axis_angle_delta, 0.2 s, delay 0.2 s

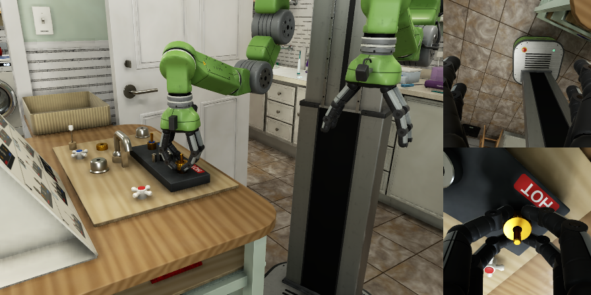R 442 -210 59, 0 0 -100, -35 94 0, 7, tips 19 -11 145, 18 13 145, -18 13 145, -18 -12 145. L 337 193 199, 0 0 -100, 0 -100 0, 126, tips 18 74 147, 18 -74 147, -18 -74 147, -18 74 147. Base. Camera 1054 381 406, -75 -57 -34, -61 79 1

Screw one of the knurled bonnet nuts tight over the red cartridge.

right position: 0.0 0.0 0.1; rotation: 0.00 0.00 -1.00 53.2; gripper: 0.0; thumb: -0.1 1.3 -0.6; index: 0.0 -2.1 -1.0; middle: 0.0 -1.8 -0.9; ring: 0.0 2.1 -1.1
left position: 0.0 0.0 0.0; rotation: -0.41 -0.91 -0.01 0.1
base: 0.0 0.0 0.0
